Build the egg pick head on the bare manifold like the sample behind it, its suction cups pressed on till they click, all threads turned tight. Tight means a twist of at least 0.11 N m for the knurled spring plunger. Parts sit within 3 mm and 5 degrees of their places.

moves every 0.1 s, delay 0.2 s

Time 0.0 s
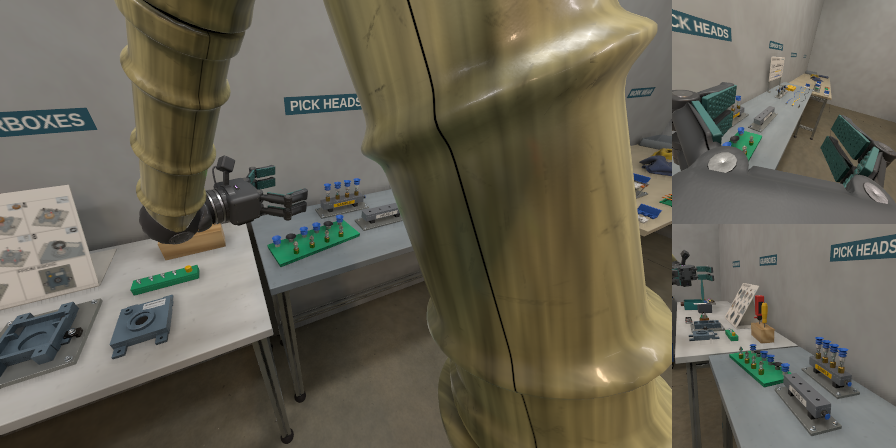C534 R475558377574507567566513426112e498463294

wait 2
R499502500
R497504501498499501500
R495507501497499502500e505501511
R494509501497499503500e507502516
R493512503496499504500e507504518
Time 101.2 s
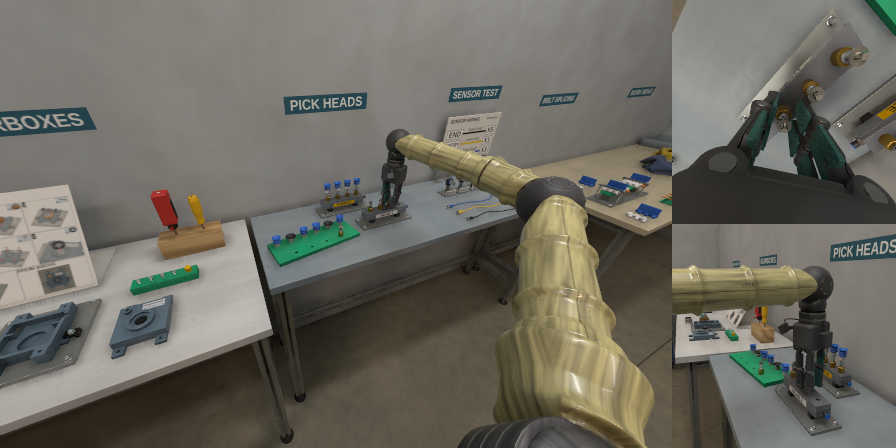C534 R557618473500600500418500557024e615564368

R499499499501449500500
R499499499501449500500e501503500
R499498499500449500500
R500499500500449499500
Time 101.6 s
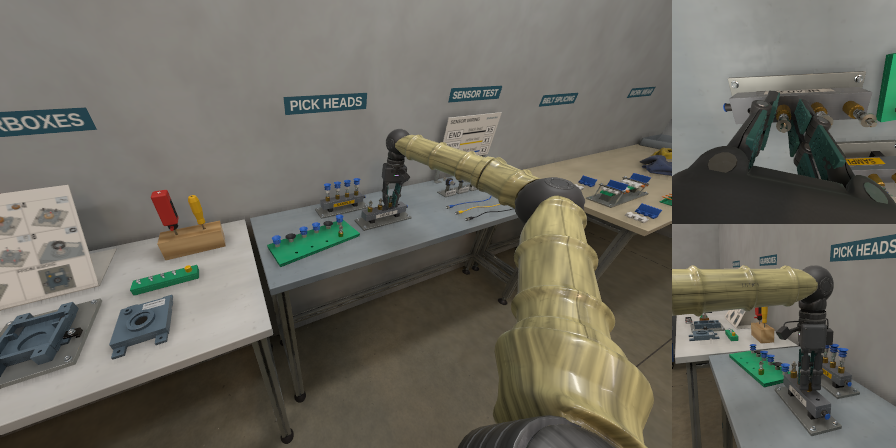C534 R557618473500600500401500484024e616565368

R500499500501449499500e500503501
R499499499501449500500
R499500499500449500500
R499499499500449500500e500501500
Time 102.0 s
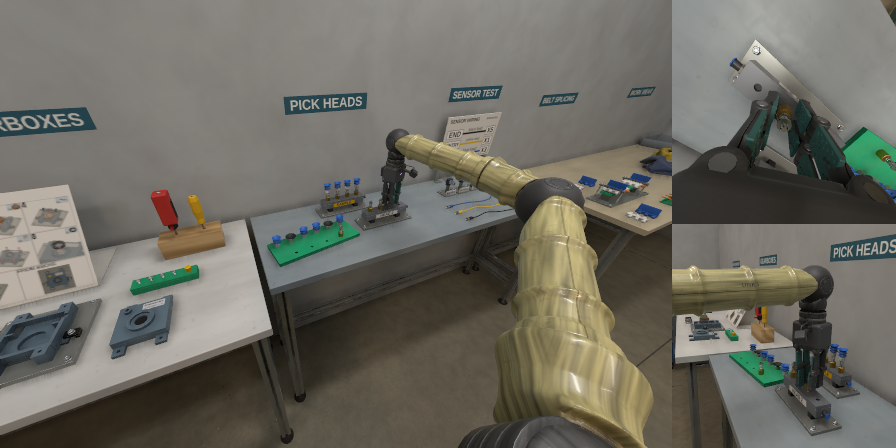C534 R557618473500600500449500414024e616566368

R499499499500449500500
R500499499501450499500
R499498499501450500500e500503501
R499499499500450500500
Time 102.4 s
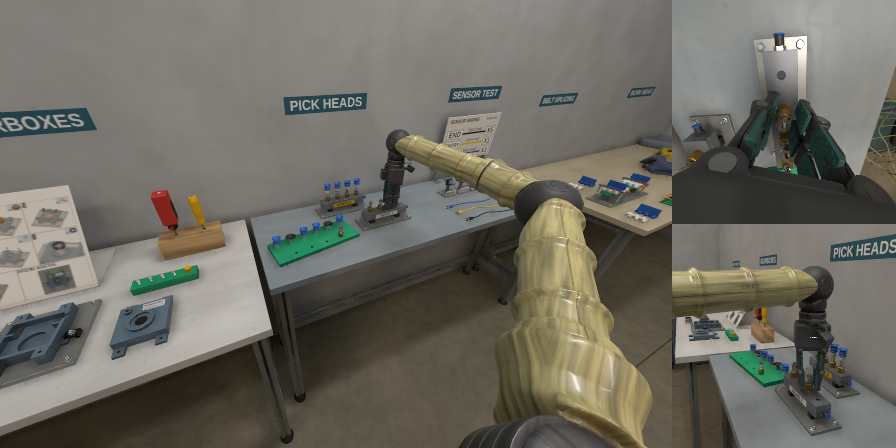C534 R557618473500600500514500401024e615566368

R500500500500449499500
R500499500501449499500
R499498499500449500500e500502500
R498498498500449500500
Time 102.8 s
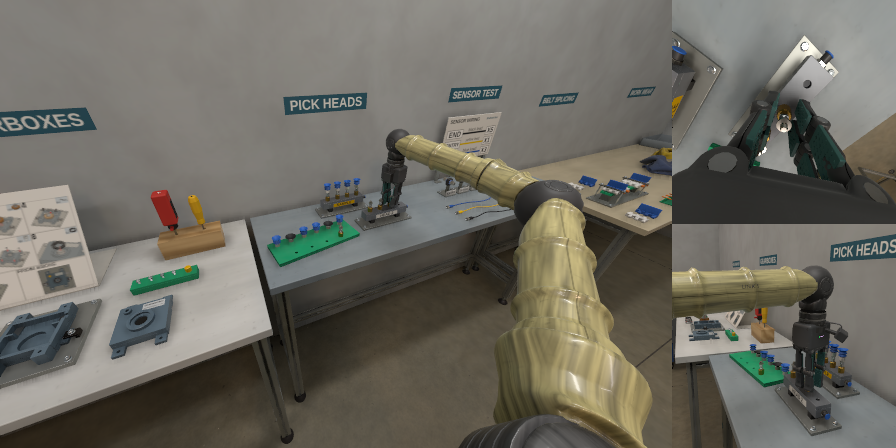C534 R557618473500600500584500446024e615566368

R499500499500459500476
R500499500500479500500
R500499500
R499499499
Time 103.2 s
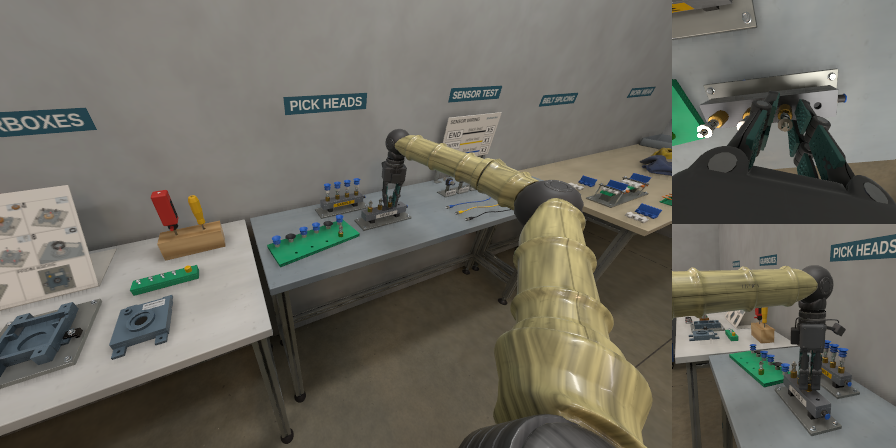C534 R557618472500600500600500505024e616567368

R499499499500510500500e501502499
R499499499500530500500
R499499499500545500500e501501499
R499499499500550500500
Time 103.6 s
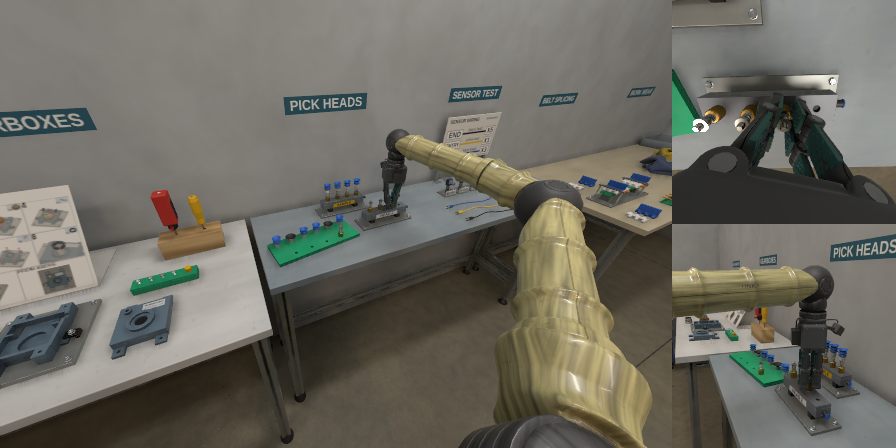C534 R557618473500600500600500504014e615567368

R499499499500551500500
R499499499500551500500e500501500
R499499499500551500500
R499499499500550501500
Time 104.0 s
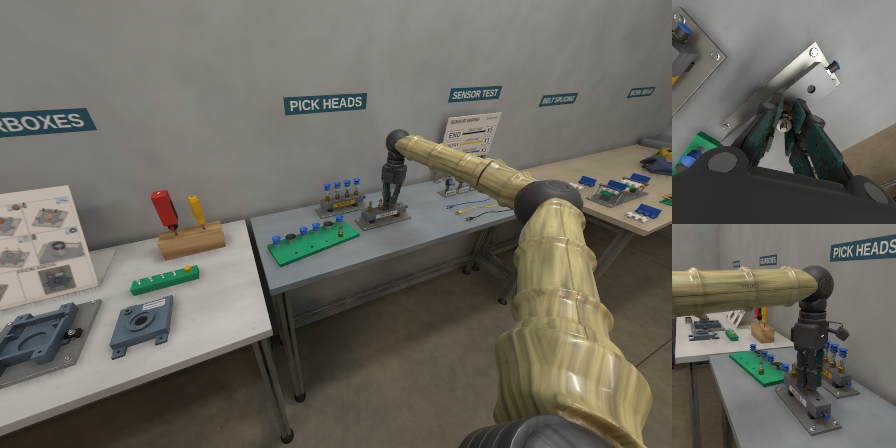C534 R557618473500600500578500438014e615566368

R499499499500551501500e500501501
R499499499500552500500
R499499499500551500500
R499499499500551501500e501500499
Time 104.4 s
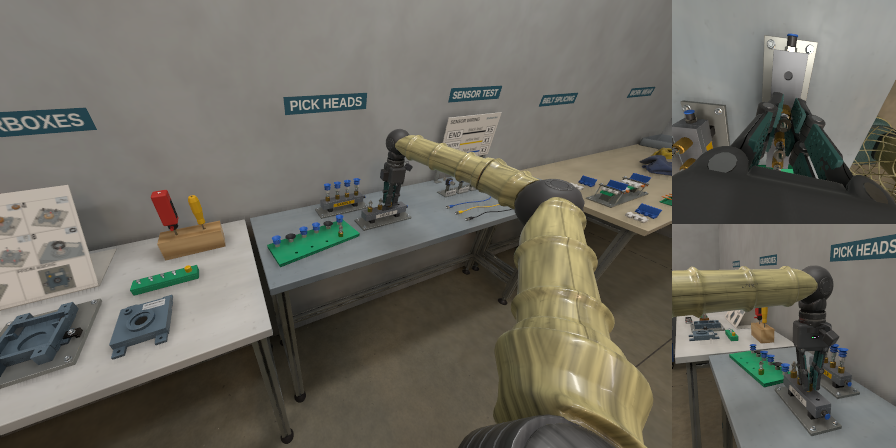C534 R557618473500600500512500401014e615566368

R499499499500551501500
R499499499500550501500
R499499499500551501500e501500499
R499499499500551501500
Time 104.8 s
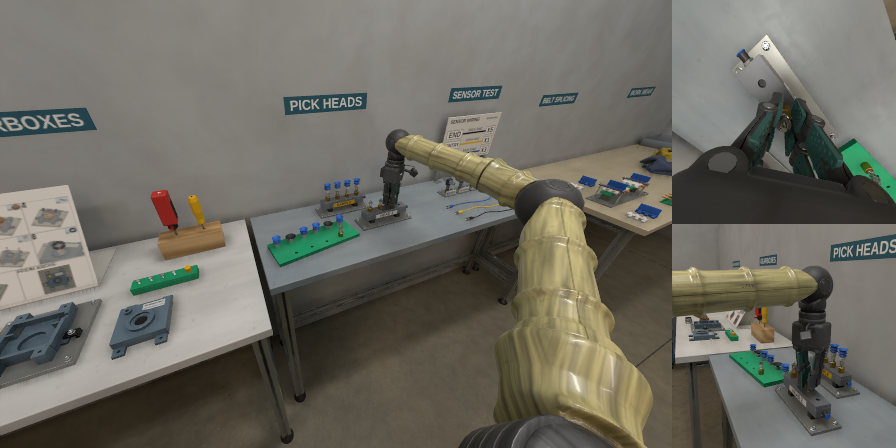C534 R557618473500600500440501420014e615566368

R499499499499551501500e500501500
R499499499500550501500
R499499499500551501500
R499499499500551501500e501501499
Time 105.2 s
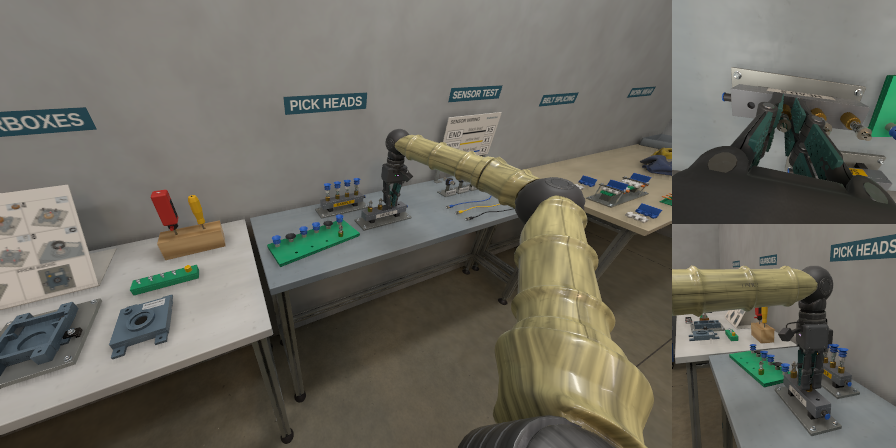C534 R557618473501600500400501495014e615565368

R499499499500551501500
R499499499500551501500
R499499499500551501500e501500499
R499499499500550501500
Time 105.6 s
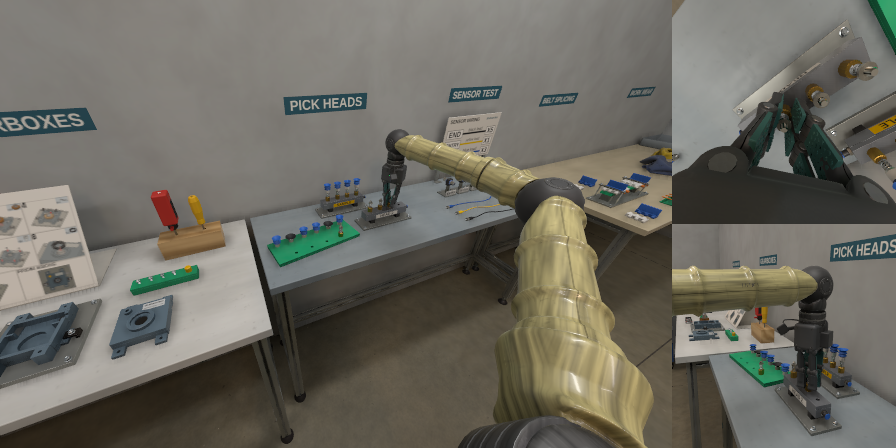C534 R557618473501600500425500566014e615564368

R499499499500551501500e500501501
R499499499500551501500
R499499499500551501500
R499499499500549501510e501500499
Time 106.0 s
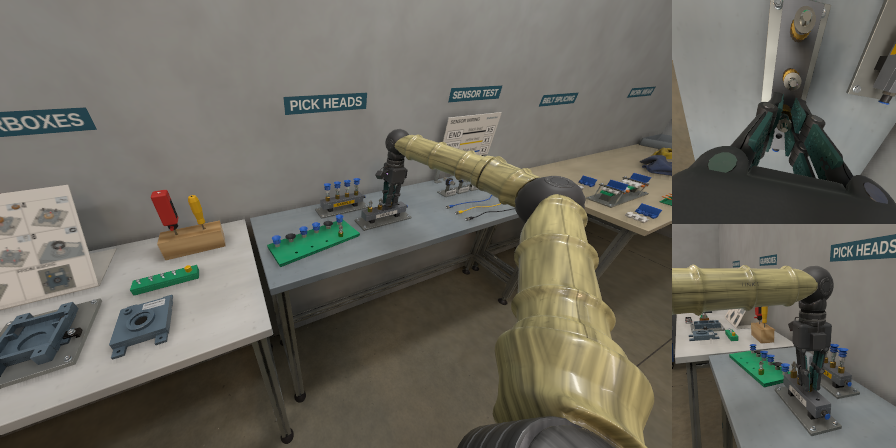C534 R557618473501600500492500600014e615565368

R499499499500534501500
hold
R500499499500502500500
hold
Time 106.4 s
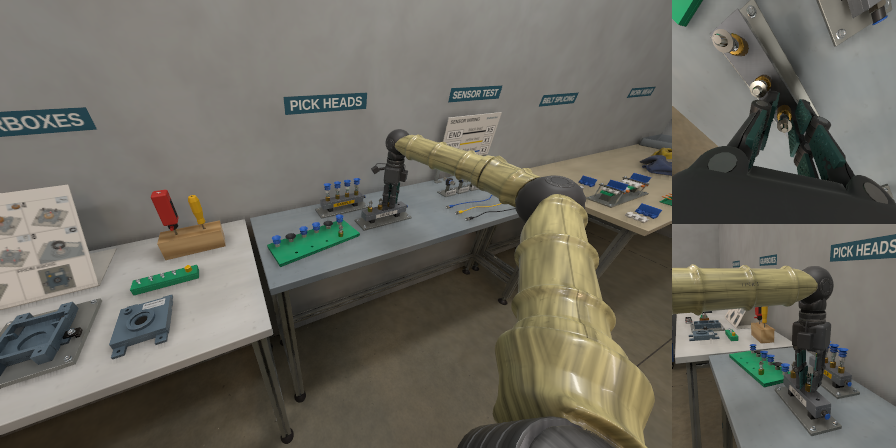C534 R557618473500600500547500588024e615564368

hold
R499499499500479500500
R499499499500457500500e500501500
R499499500501449500500
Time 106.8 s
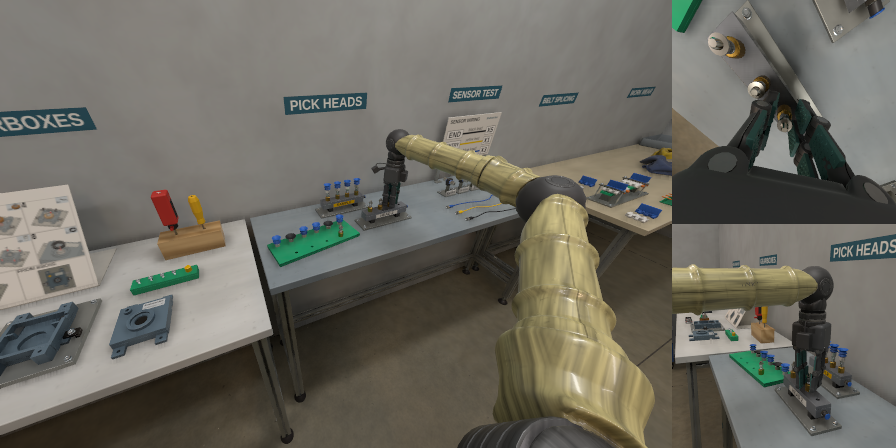C534 R557618473500600500538500593024e615564368

R500499500501450500500e501503500
R500498499500450499500
R499499499500449499500
R499499500500448500500e499502501
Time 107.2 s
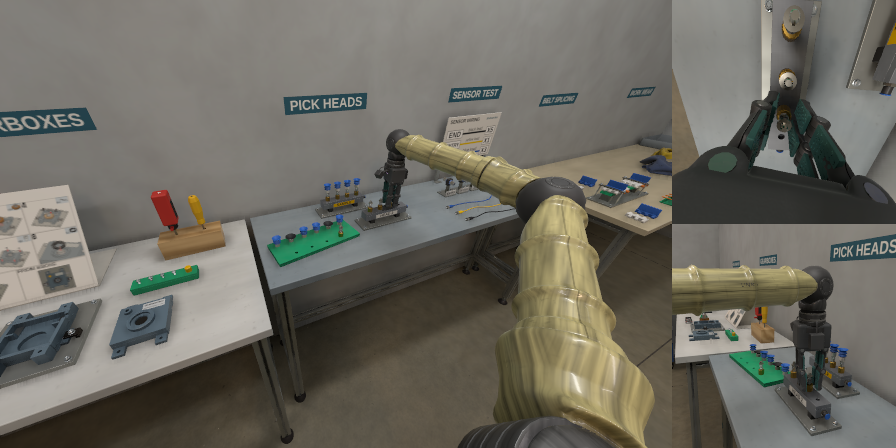C534 R557618473500600500463500593024e615565368

R499499499500450500500
R500499499501450500500
R499499499501449500500e501502500
R499499499500449499500
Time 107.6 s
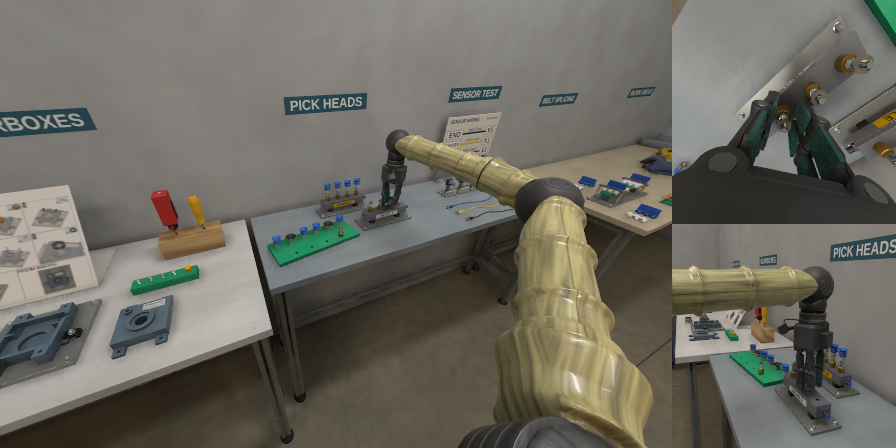C534 R557618473500600500413500549024e615565368

R500499500500450499500
R500499500501449500500e501502500
R499499499501449500500
R499499499500449500500e500503500
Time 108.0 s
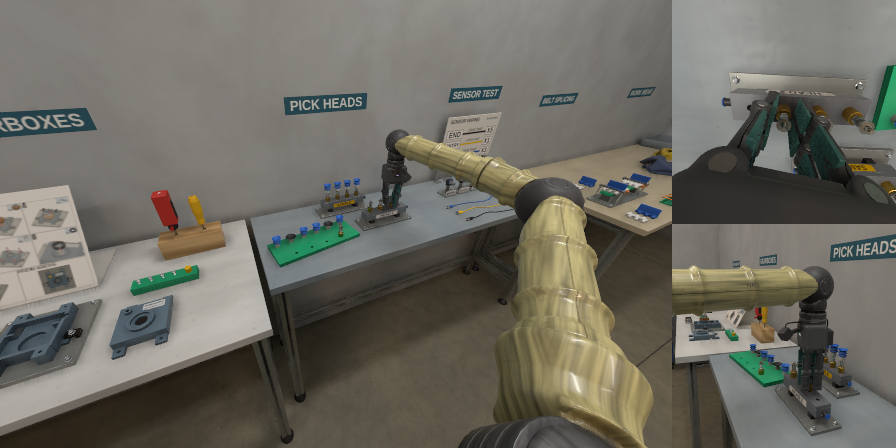C534 R557618473500600500403500475024e615565368

R499499499500450499500
R499500499500450499500
R499498499500449500500e499501501
R499499499500449500500
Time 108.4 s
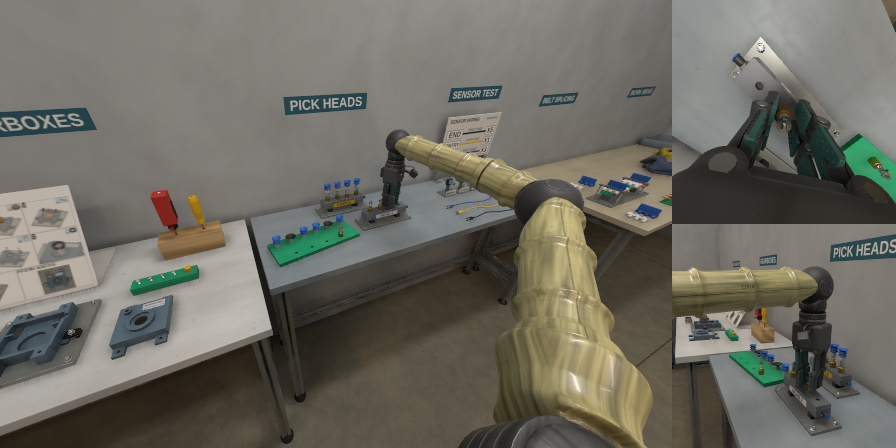C534 R557618473500600500457500410024e615566368

R500500499501449500500
R500499500501449500500e501502500
R500499499500449500500
R499499499500449500500
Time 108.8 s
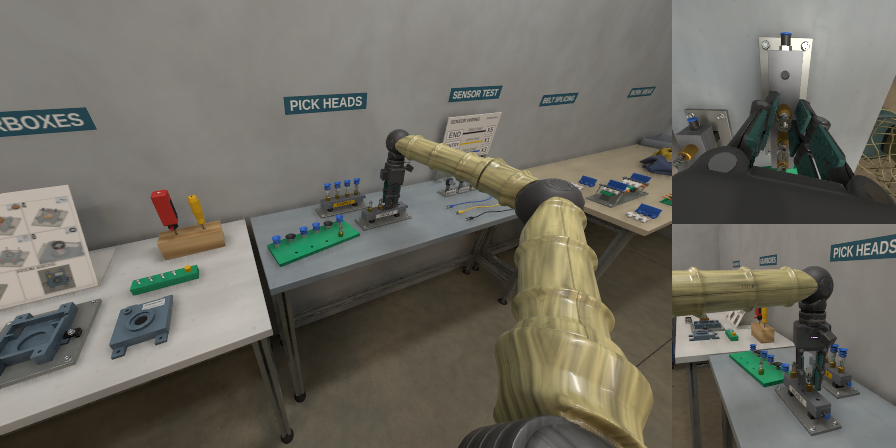C534 R557618473500600500532500405024e615566368

R499498500501450500500e501502499
R499498499501450500500
R499500499500449499500
R499499500500448499500e499503501
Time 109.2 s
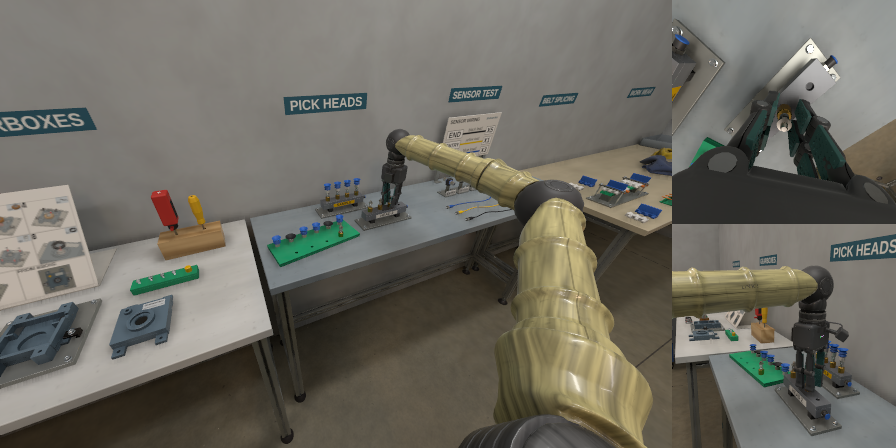C534 R557618473500600500584500446024e616566368

R499499499500459500476
R500500499500480500500
R500499499501494500500
hold
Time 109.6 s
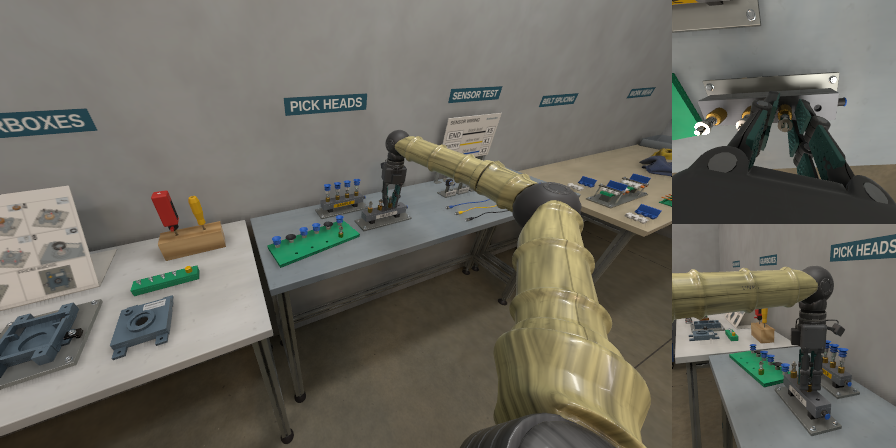C534 R557619473500600500600500509015e615568368

R499498499500510500500
R499498499500530500500
R499498499500545500500
R499498499500551500500e499502501
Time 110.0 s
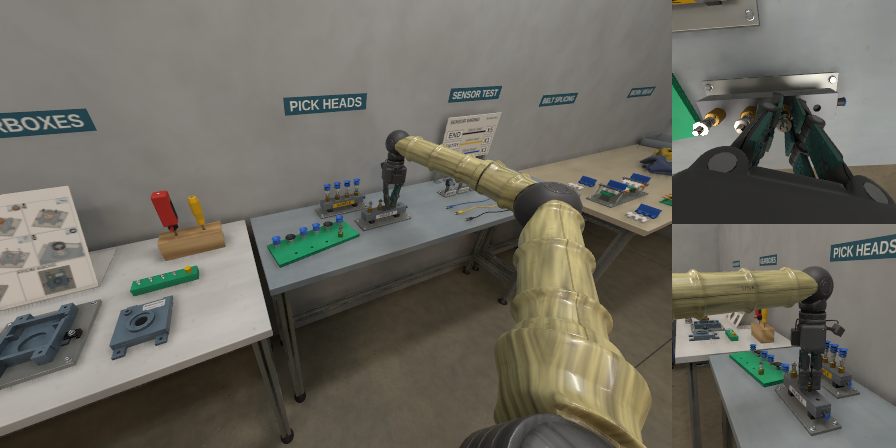C534 R557619472500600500600500498014e615568368

R499498499500551500500
R499498499500550501500
R499498499500551501500
R499498499500551500500e500501500
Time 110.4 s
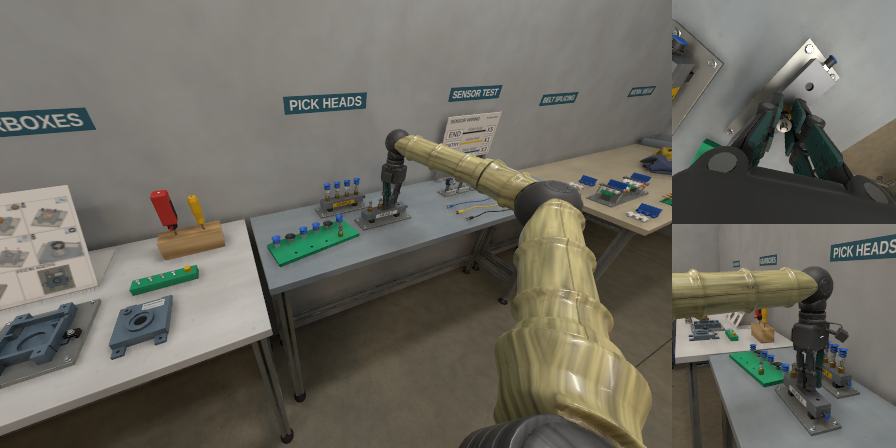C534 R556618472500600500565500424014e615566368

R499498499500551500500
R499498499500551501500
R499498499500551501500e500499500
R499498499500551501500
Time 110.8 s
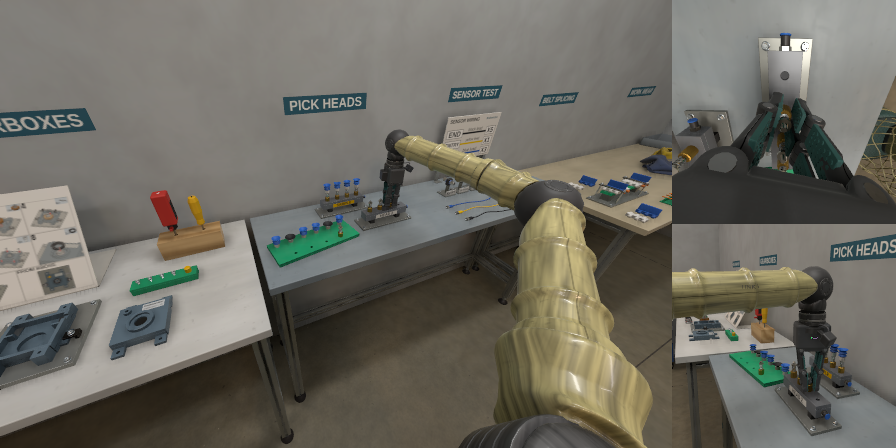C534 R556619472500600500493500400014e615566367

R499498499499551500500e500502499
R499498499499551501500
R499498499500551501500
R499498499500551500500e499500501
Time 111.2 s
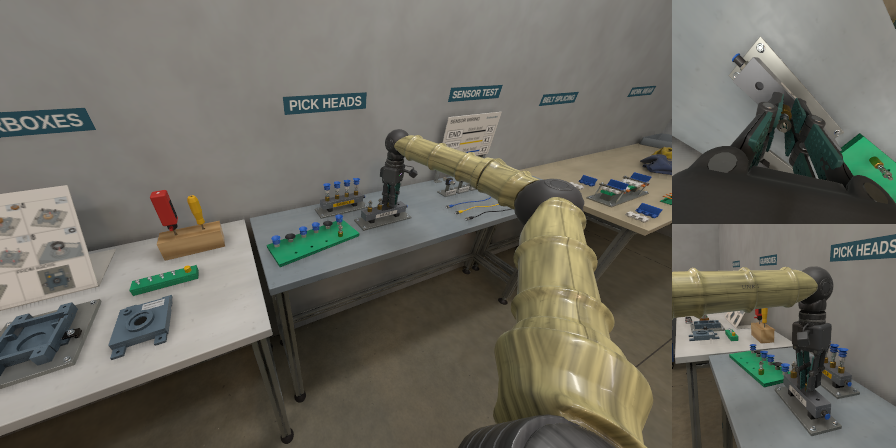C534 R556618472500600500426500433014e615566367

R499498499500551500500
R499498499500551501500
R499498499500551501500e501500499
R499498499500551500500
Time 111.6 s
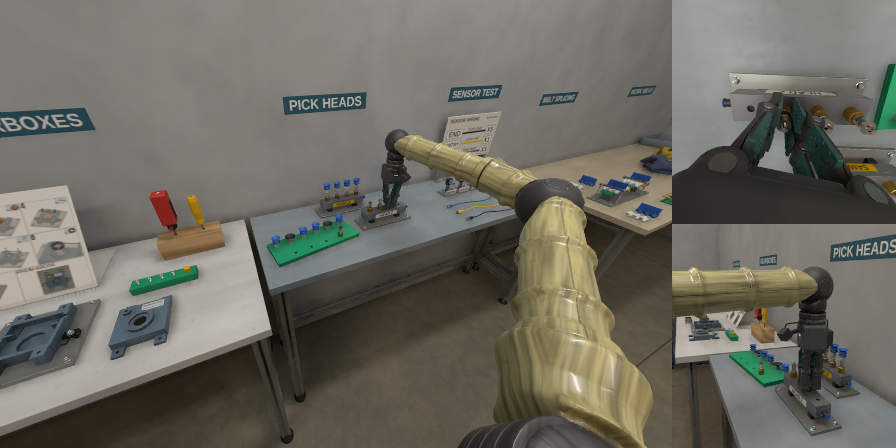C534 R556618472500600500400500495014e615566367

R499498499500551501500
R499498499500550501500e500501501
R499498499500551500500
R499498499500551500500
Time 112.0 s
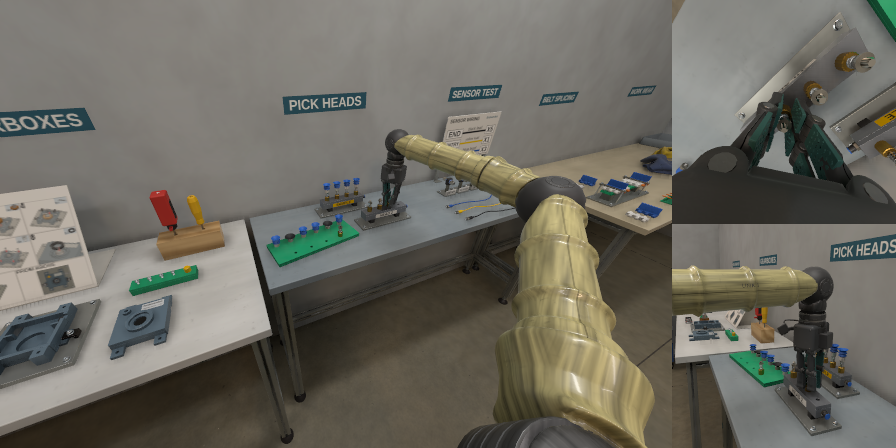C534 R556619472500600500431500573014e614565367

R499498499500551501500e500502501
R499498499500551501500
R499498499500550501500
R499498499500550500510e500498499
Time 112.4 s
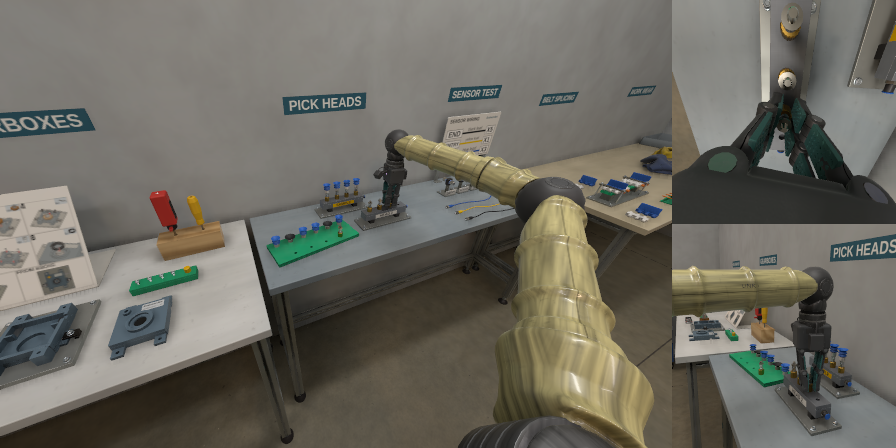C534 R556619472500600500501500600014e615565367

R499498499500534500500
R499499499500513501500
hold
R500500499500500500500
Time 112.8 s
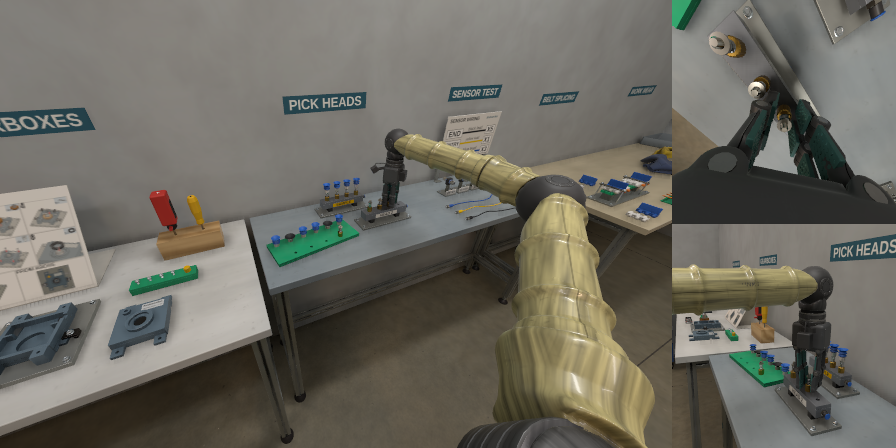C534 R556618472500600500548500588024e614564367

hold
hold
hold
hold
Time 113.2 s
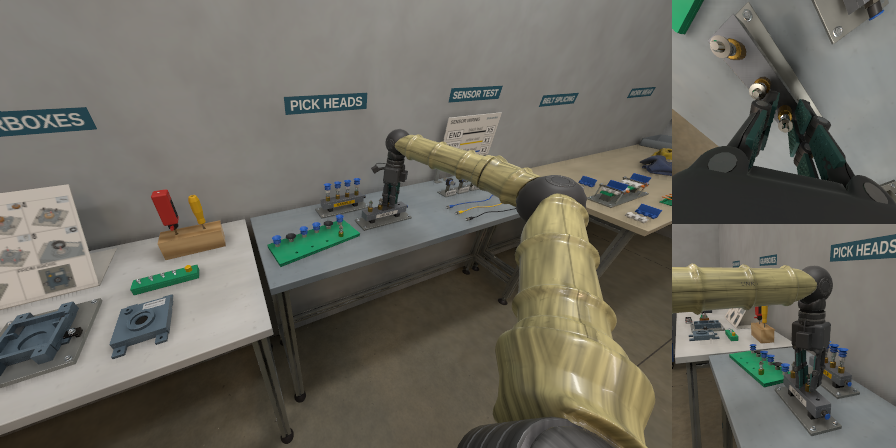C534 R557618473500600500549500587024e615564368

R499499499500479500500
R499499499500458500500e501503499
R499498499500451500500
R499499499500451499500
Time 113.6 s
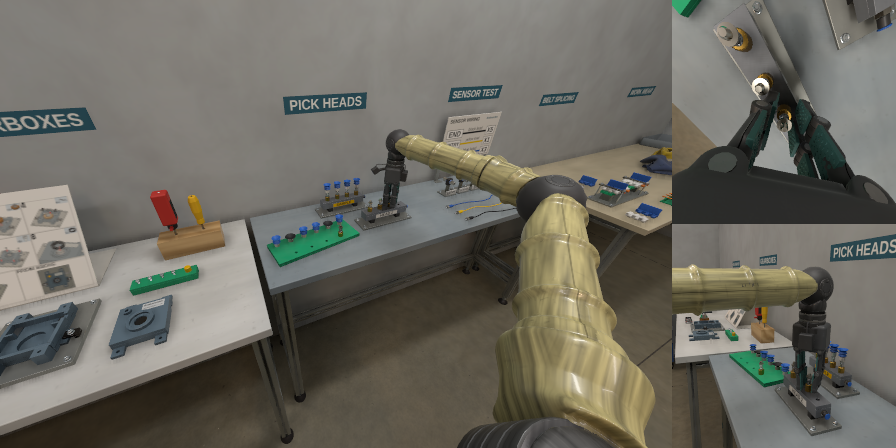C534 R557618473500600500520500598024e615564368

R499499500501450499500e501502499
R500500500501450500500
R501500499500451500500
R500498499500450500500e501502499
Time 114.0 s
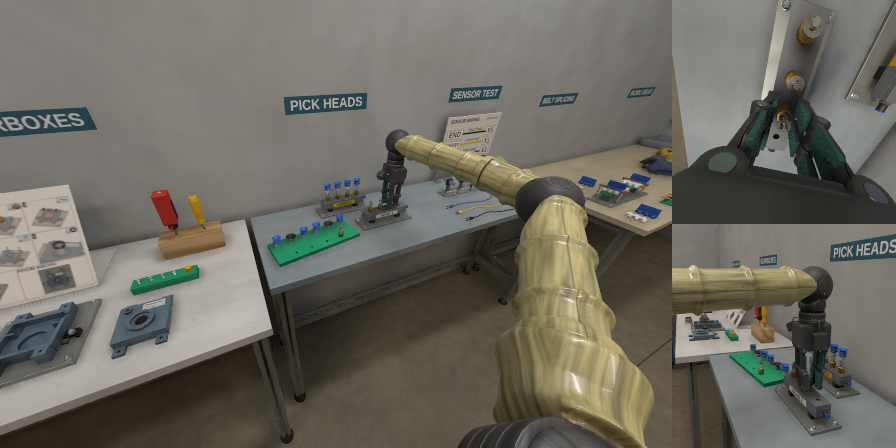C534 R557618473500600500456500590024e615565368

R498498499500450499500
R498499499500450499500
R498498499501451500500e501502500
R500499499501451500500
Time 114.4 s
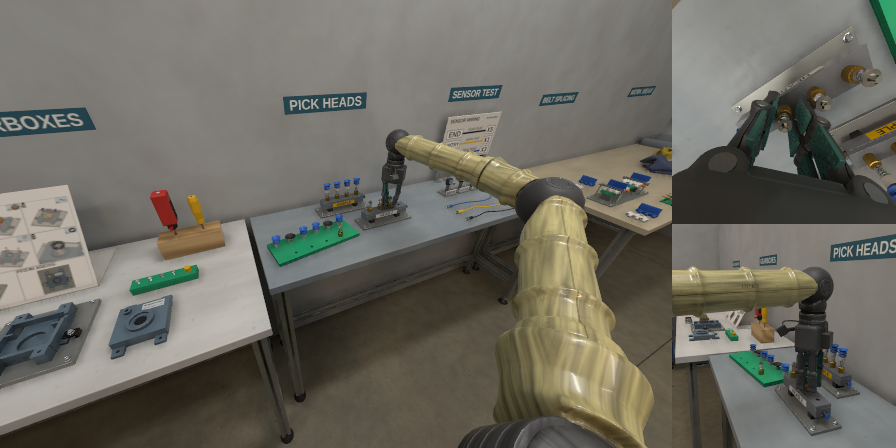C534 R556618472500600500404500527024e615565368

R500500499500451499500
R500500500500450499500e499502501
R500499500500450500500
R500499499500450500500
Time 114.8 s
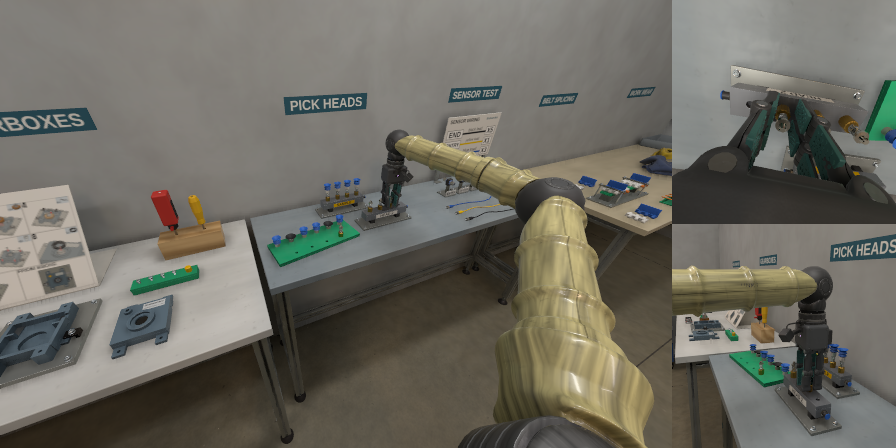C534 R557618473500600500407500462024e616565368

R499499499500451500500e500502500
R498499499501451500500
R499499499501450500500
R499498499500450499500e500501499
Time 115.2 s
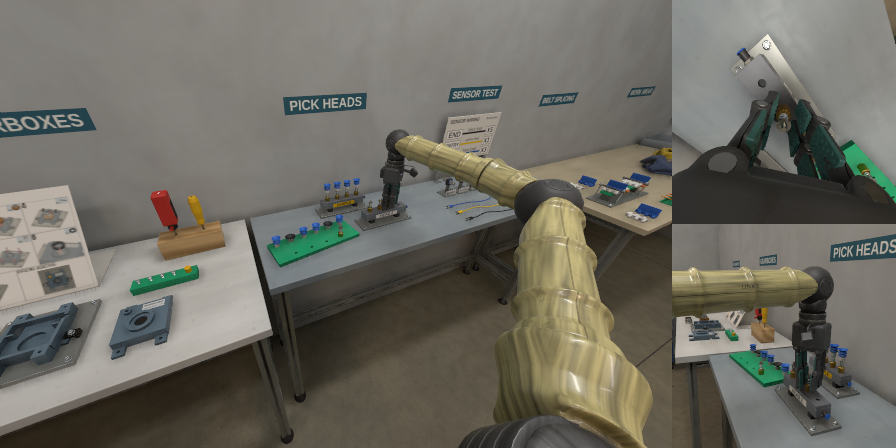C534 R557619472500600500466500406024e615566368

R500499499500450499500
R499500500500451500500e500503500
R500499500500451500500
R500500499501451500500
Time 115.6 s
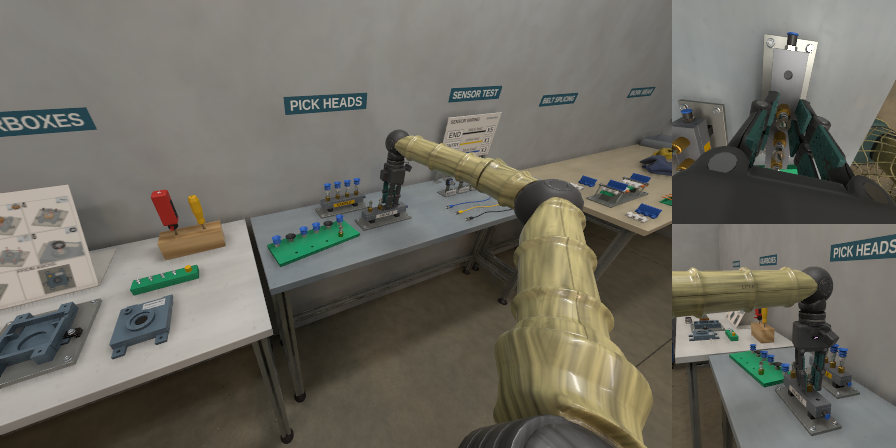C534 R557618473500600500540500408024e616566368

R499498499501450500500e501502500
R499498499500450500500
R499499500500450500500
R499499500501460500476e500502501
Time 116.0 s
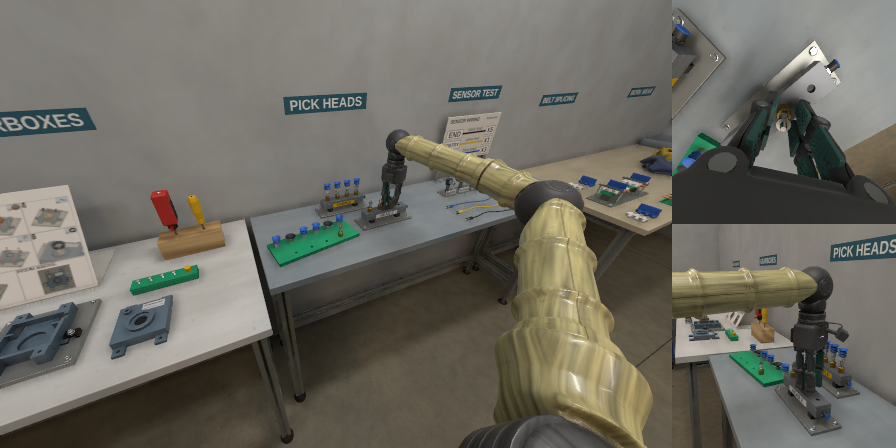C534 R557618473500600500592500460024e615567368

R499499499501480500500
hold
R499500499
R499500499500510499500
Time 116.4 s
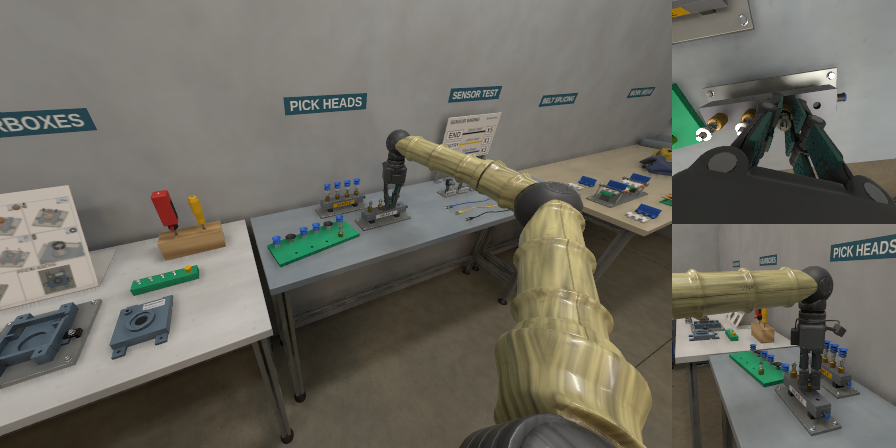C534 R557618473500600500600500497015e616568368

R499500499500530500500
R499500499499546500500
R499500499499551500500e500501499
R499500499500552501500
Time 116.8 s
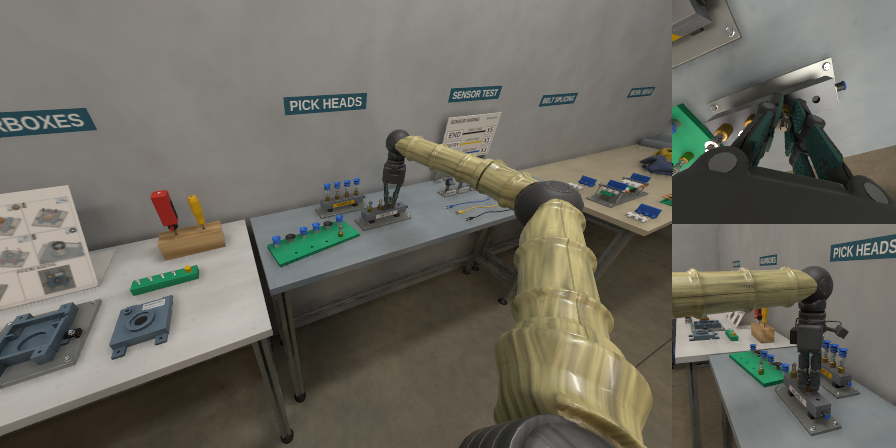C534 R557618473500600500595500468014e616567368

R499500499500552501500
R499500499500551501500e500502501
R499500499500551501500
R499500499500552501500
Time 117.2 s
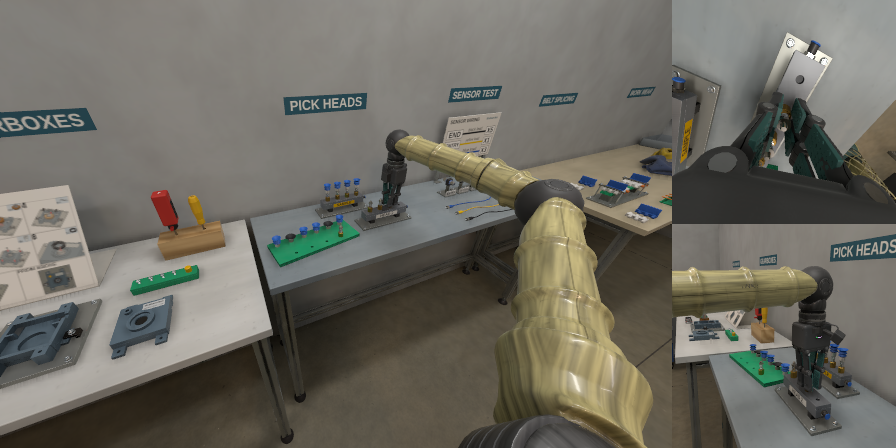C534 R557618473500600500536500407014e616567368

R499500499499551501500e499500501
R499500499499550501500
R499500499500551500500
R499500499500551500500e500500500
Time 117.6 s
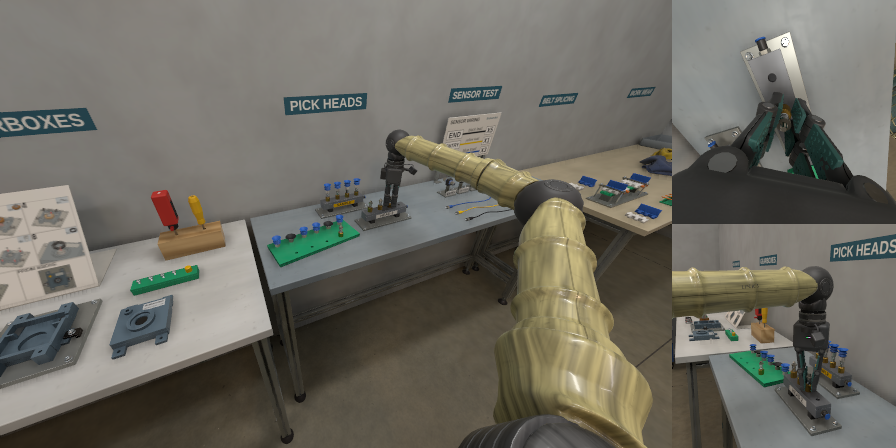C534 R557618473500600500469500405014e615566368

R499500499500551501500
R499500499500551501500
R499500499500551501500e500502501
R499500499499551500500
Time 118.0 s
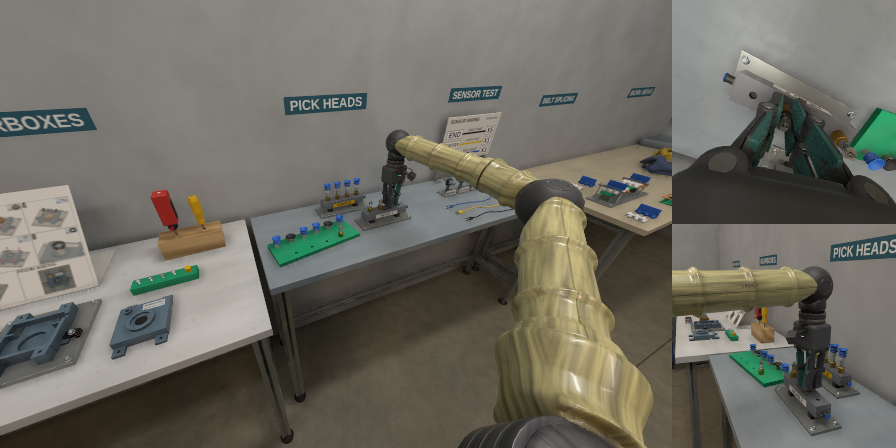C534 R557618473500600500411500454014e615566368

R499500499499552501500
R499500499500551501500e501499499
R499500499500551501500
R499500499500551501500e500501501
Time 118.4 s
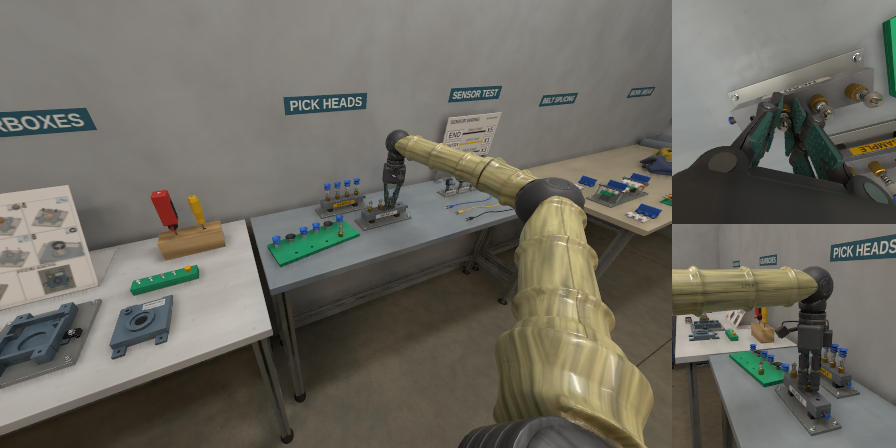C534 R557618473500600500404500529014e615565368

R499500499500551501500
R499500499500552501500
R499500499500552501500e500501501
R499500499500545501500
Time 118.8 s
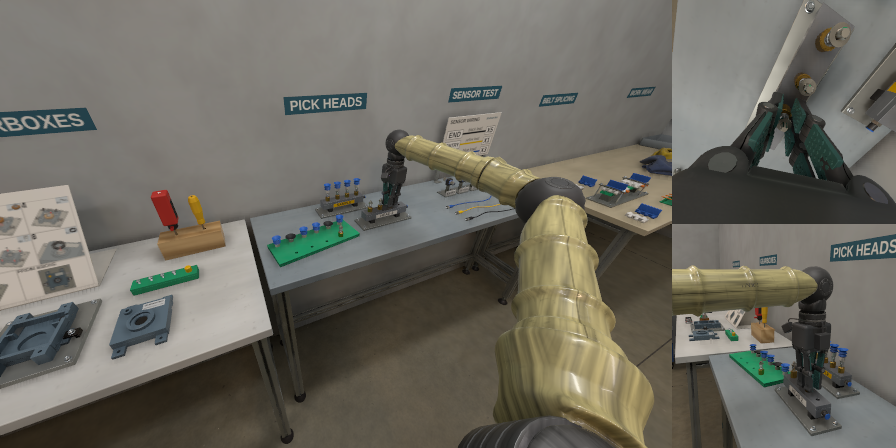C534 R557618473500600500452500588014e615565368

R499500499500526501500
hold
hold
R499500499500504500500
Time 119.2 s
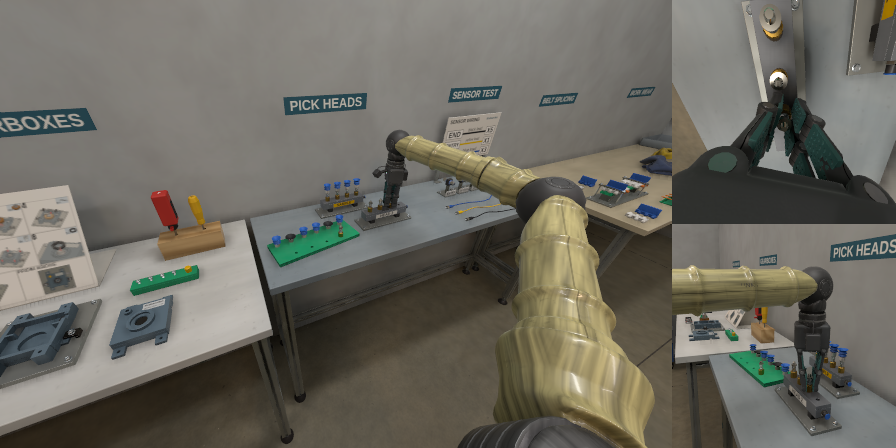C534 R557619473500600500501500600014e615565368

R499500499500507500500
hold
hold
R499500499500501500510
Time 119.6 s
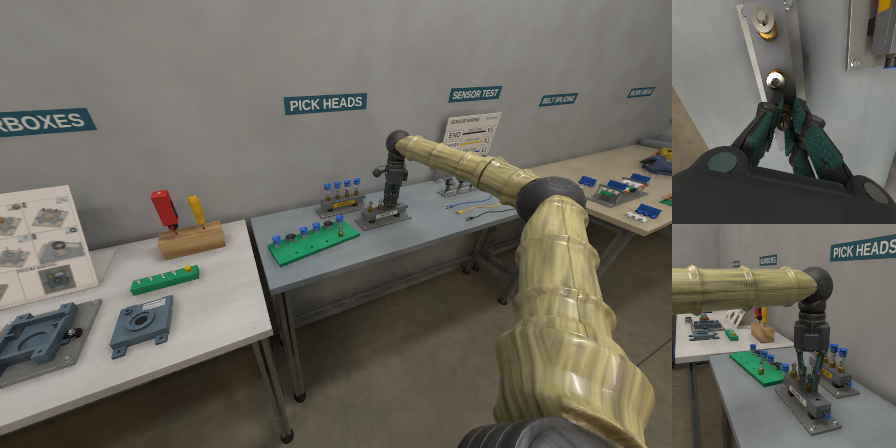C534 R557619473500600501507500600014e616564368

hold
hold
hold
hold
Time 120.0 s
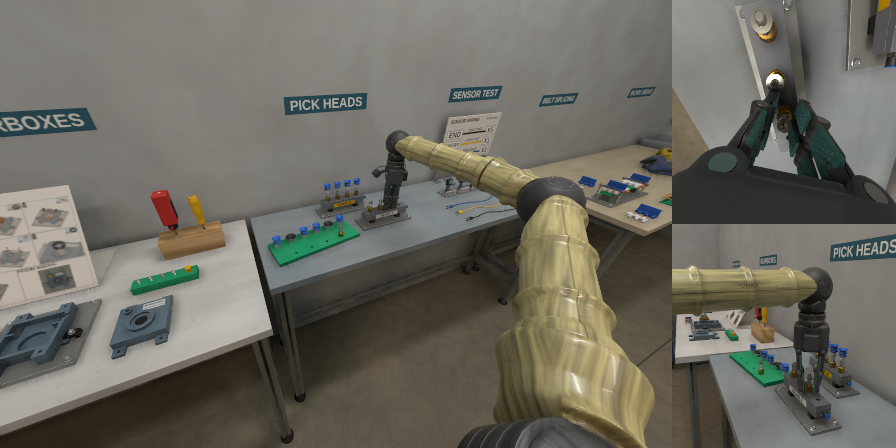C534 R557619473500600500508500600024e616565368

hold
R499487499500490500500
R499475499500478500500
R494464495500466499500e496492502
R486462490500459499510e496492501
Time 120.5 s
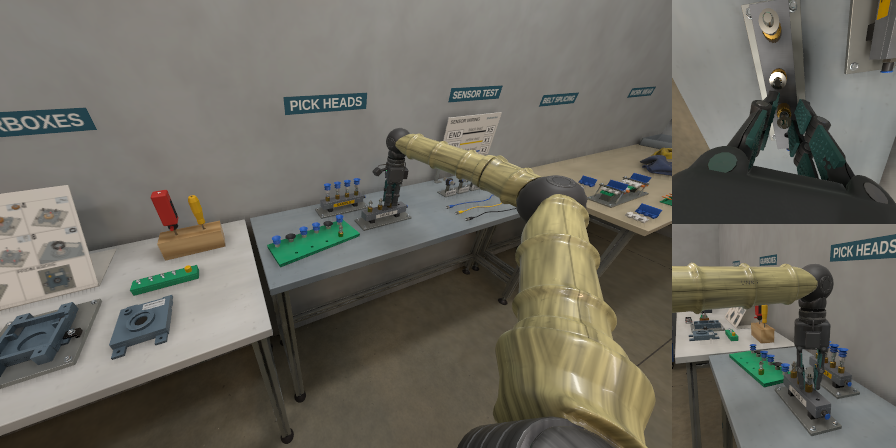C534 R557615472500600500497500600024e615564367

R474471482500455499500e497493501
R464484475500455500500e499496500
R460495472500455500500e499497500
R460501472500456500500e498500501
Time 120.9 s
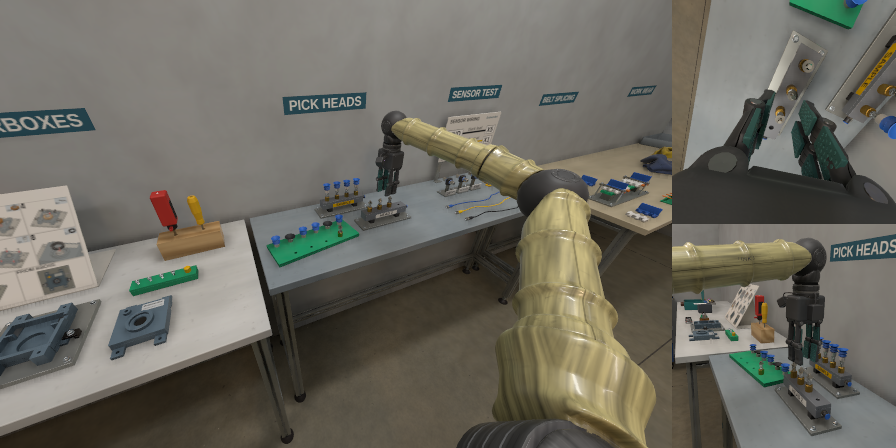C534 R548603467500600500439500580034e614561367

R461506472500456500500e496502503
R461510472500455500500e496503503
R462512473499455500500e494503504
R462513473499455500500e491503506
